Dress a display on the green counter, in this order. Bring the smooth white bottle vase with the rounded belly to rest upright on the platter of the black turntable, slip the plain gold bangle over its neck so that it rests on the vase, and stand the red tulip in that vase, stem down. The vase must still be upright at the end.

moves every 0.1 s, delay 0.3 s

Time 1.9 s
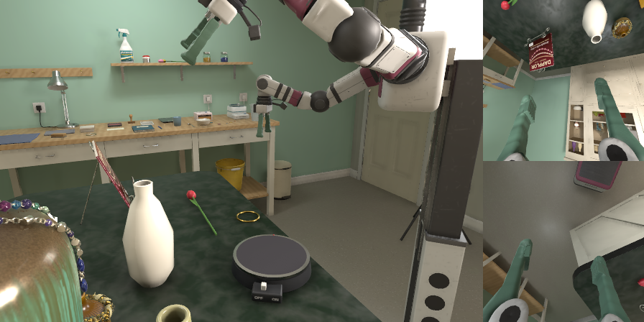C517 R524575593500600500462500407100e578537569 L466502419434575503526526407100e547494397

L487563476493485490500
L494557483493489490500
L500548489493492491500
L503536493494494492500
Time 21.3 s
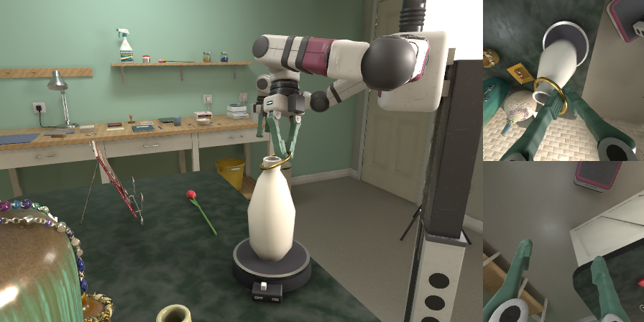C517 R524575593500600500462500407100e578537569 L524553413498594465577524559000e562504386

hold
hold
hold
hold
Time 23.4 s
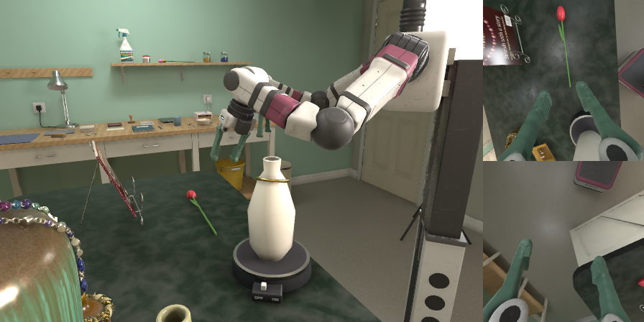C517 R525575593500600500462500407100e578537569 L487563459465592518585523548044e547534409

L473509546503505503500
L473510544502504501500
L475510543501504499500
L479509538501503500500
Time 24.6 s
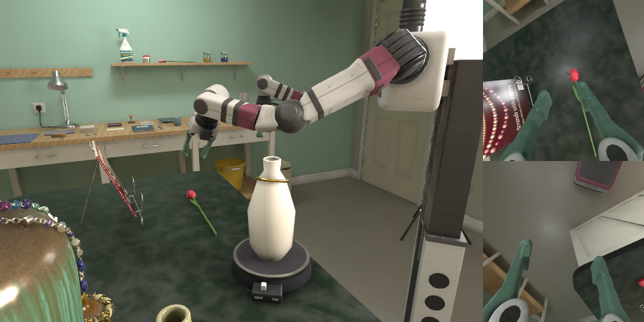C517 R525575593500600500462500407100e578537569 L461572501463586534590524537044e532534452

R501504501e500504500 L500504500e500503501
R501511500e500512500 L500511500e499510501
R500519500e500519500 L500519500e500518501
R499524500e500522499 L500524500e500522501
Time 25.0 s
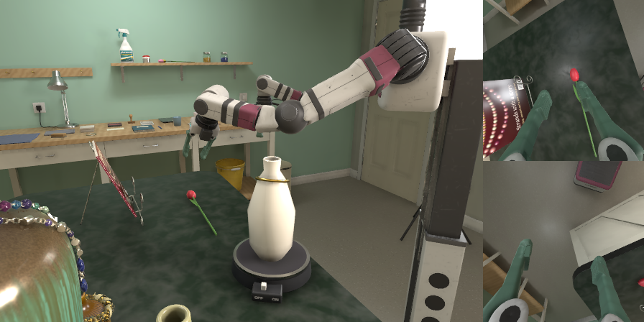C517 R525576593500600500462500407100e578538569 L461573501462586534590524537044e532534452

R499525500e501522499 L500525500e501522501
R500522500e501521500 L500522500e500520501
R501520500e500520500 L500520500e500519501
R501518500e500520500 L501518500e500519501
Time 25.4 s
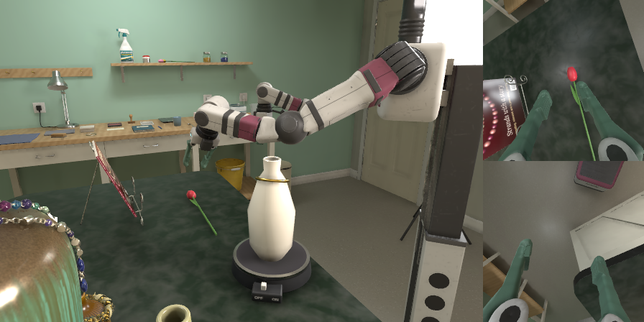C517 R524586593500600500462500407100e578546569 L461583501463586534590524537044e533543452

R501519500e500520500 L501518500e500519500
R500519500e500519500 L500519500e500519500
R500518500e500519500 L500518500e499518500
R500512500e499517501 L500512500e498517500
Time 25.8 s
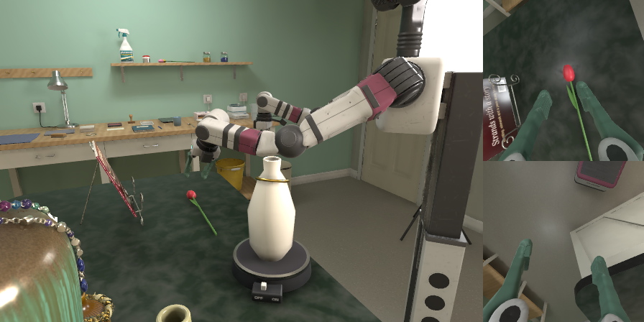C517 R525594593500600500462500407100e578555569 L461592501463586534590524537044e533552452

R500505500e499510501 L500505500e498510500
hold
hold
hold
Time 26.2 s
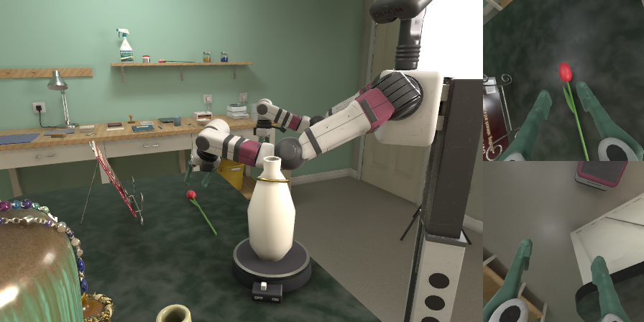C517 R525600593500600500462500407100e578561569 L461597501463586534590524537044e532558452

hold
L498515502500500500496
L496529503
L495531504
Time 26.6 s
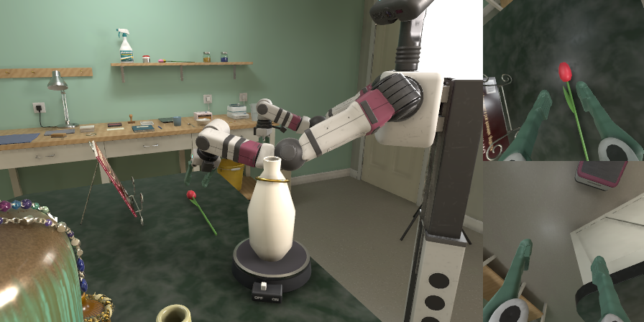C517 R525600593500600500462500407100e578562569 L461597501462586534590524537044e532559452

L495527504500499500500
L497519503
L499511501
L500505500
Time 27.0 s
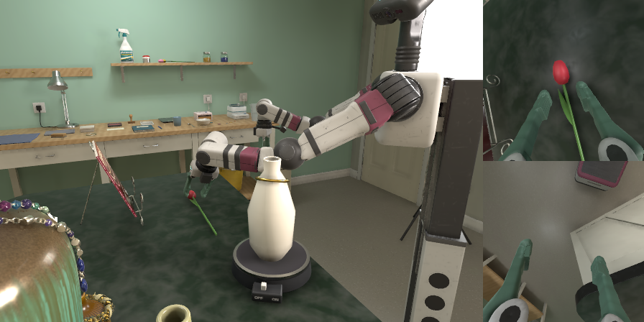C517 R524600593500600500462500407100e578562569 L459610503463586534590524537040e532558456

L500505500499500500500
hold
L499505500499500500472
L500505500500500500500
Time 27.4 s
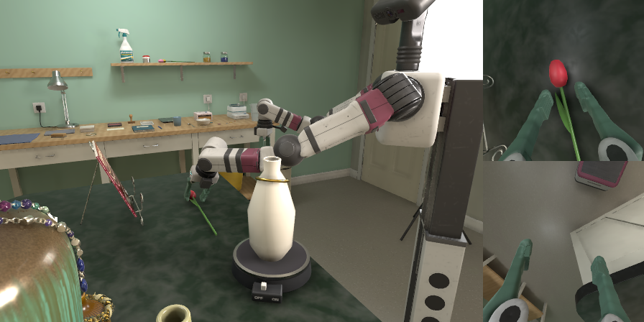C517 R525600593500600500462500407100e578562569 L459611503462586534589524537039e532558457

hold
hold
hold
L498505499
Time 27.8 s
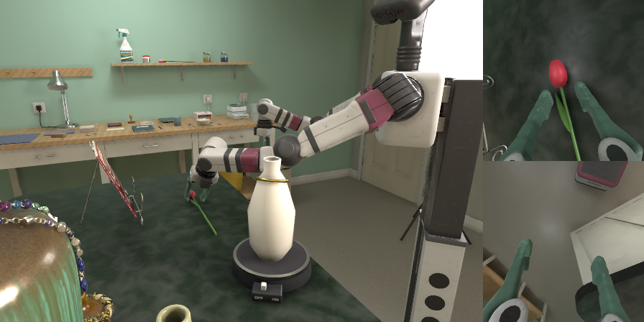C517 R525600593500600500462500407100e578562569 L459611503462586534590524537039e532558457

hold
hold
hold
hold
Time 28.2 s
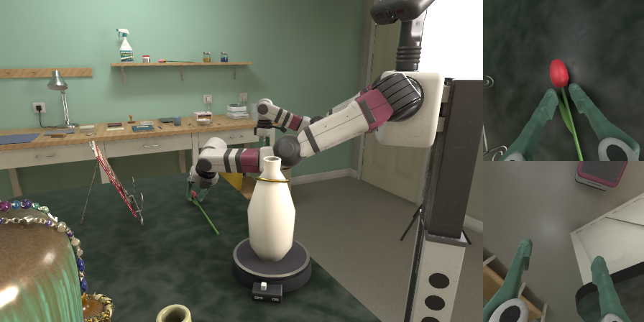C517 R525600593500600500462500407100e578562569 L458612503462586534589525537014e532558457

hold
hold
L501497500
L501489501501500498500
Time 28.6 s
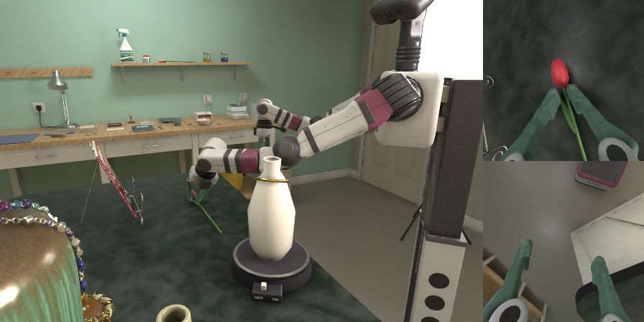C517 R525600593500600500462500407100e578562569 L458612503462586534589525537013e532558457

L503476502505499496500
L507466502509498493500
L508470501509499493500
L505485501505500496500
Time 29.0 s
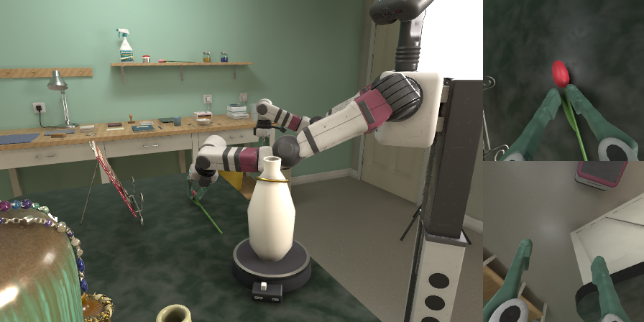C517 R524600593500600500462500407100e578562569 L459607504464586536590521539011e532557456

hold
hold
L504490502504500497500
L509478502509500493500
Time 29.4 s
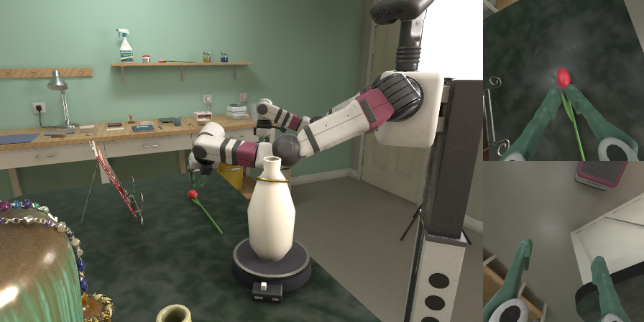C517 R525600593500600500462500407100e578562569 L461599504470585543590512541011e531556453

L513471501512500490500
L516468501513501489500
L517467501514502489500
L518467501515503489500
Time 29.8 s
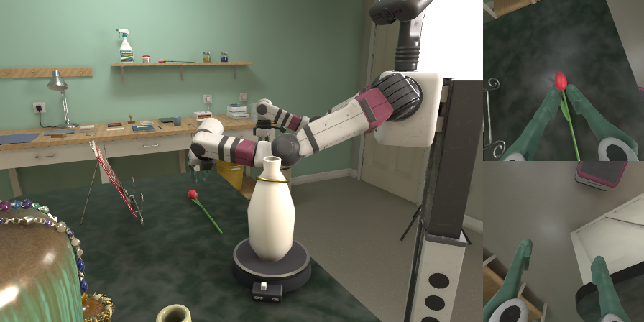C517 R525600593500600500462500407100e578562569 L465591505477582552591498542011e530555450

L518467499514504489500
L519465498514504489500
L519464499515504489500
L519464500516505490500
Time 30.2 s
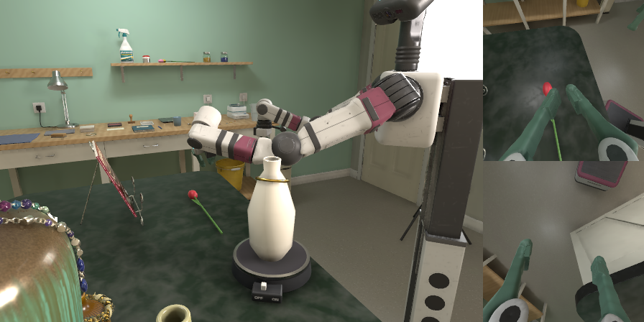C517 R525600593500600500462500407100e578562569 L472576505492572569590475535011e529553445

L519463501516505491500
L519463501515505491500
L519464501515505491500
L518464501516505491500
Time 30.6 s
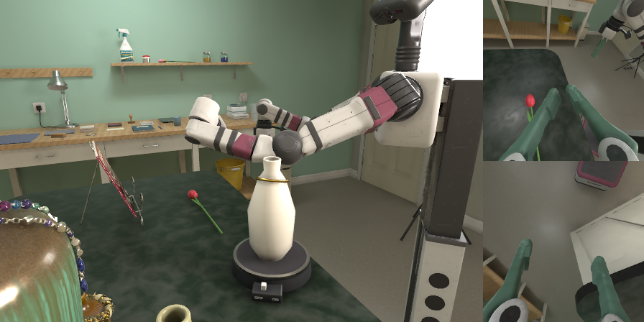C517 R525600593500600500462500407100e578562569 L479562505505556583587457523011e529551442

L518465500516505491500
L517465500516505491500
L517466499515505491500
L517467499515505490500
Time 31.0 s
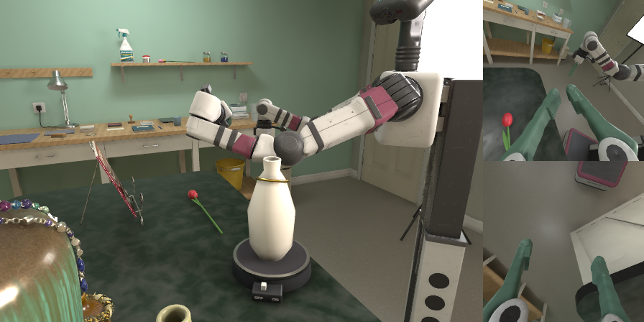C517 R525600593500600500462500407100e578562569 L488546505518534592582442506011e529551439

L516468498515505489500
L515469497514505489500
L513471496514506489500
L513472495514506489500
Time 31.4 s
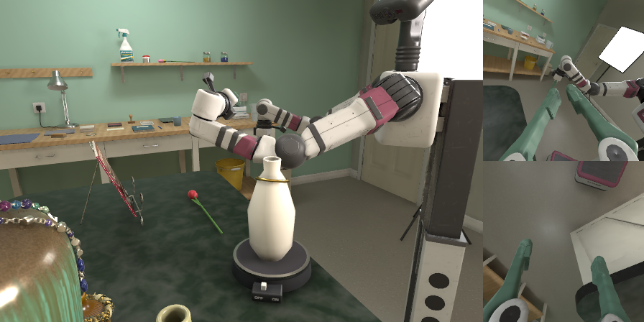C517 R525600593500600500462500407100e578562569 L496529504529506595570431483011e531554438

L512473494513506488500
L511474493512507488500
L509476492512507488500
L508477490512507488500
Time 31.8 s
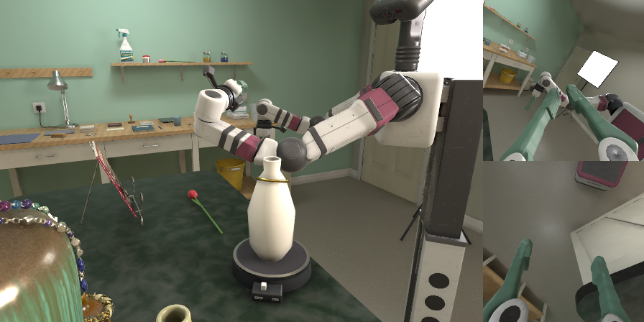C517 R525600593500600500462500407100e578562569 L502516502536482591556425463011e532556439

L508478489512508488500
L508478488511508488500
L508479486511509488500
L507480485511510489500
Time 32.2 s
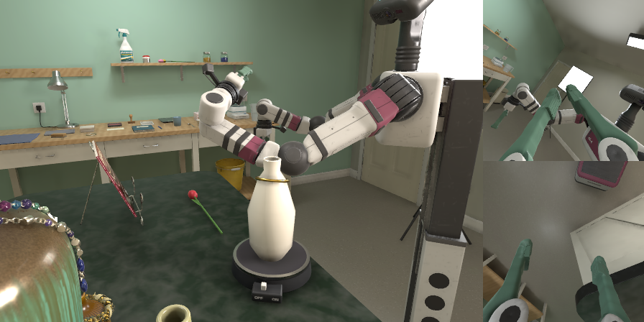C517 R525600593500600500462500407100e578562569 L505507498540462583539425447011e533558440

L507480483511511490500
L507481481511511491500
L507482480511512491500
L507483479511513492500
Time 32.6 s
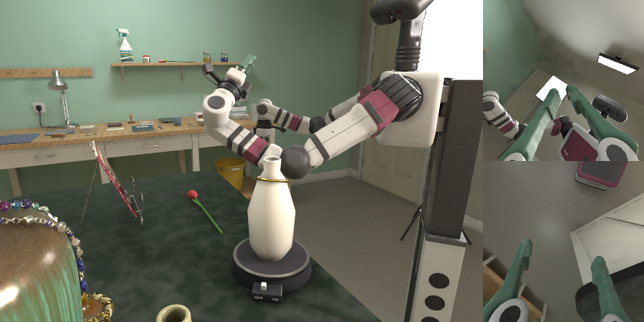C517 R525600593500600500462500407100e578562569 L508497492542442569517430431011e534561441

L507484477511513493500
L507485476511513493500
L507485475510514494500
L506486474510514495500
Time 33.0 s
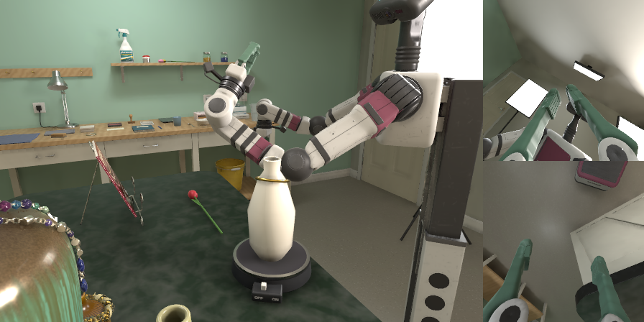C517 R525600593500600500462500407100e578562569 L511489481545425548492443418011e536563443

L506488474511514496500
L507489474511515497500
L507490473511515498500
L506491472511515499500
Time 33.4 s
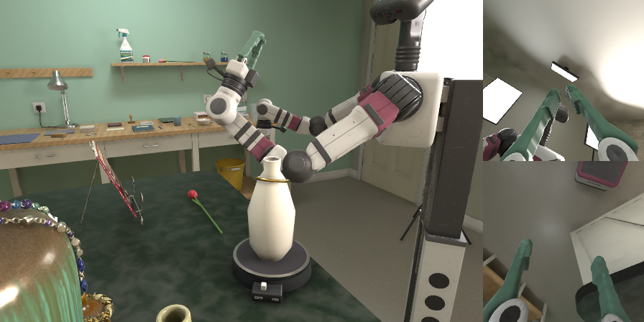C517 R525600593500600500462500407100e578562569 L514483470547415526470458415011e537565443

L506492472511515500500
L506493472511515500500
L506494473511514501500
L505495473512514501500
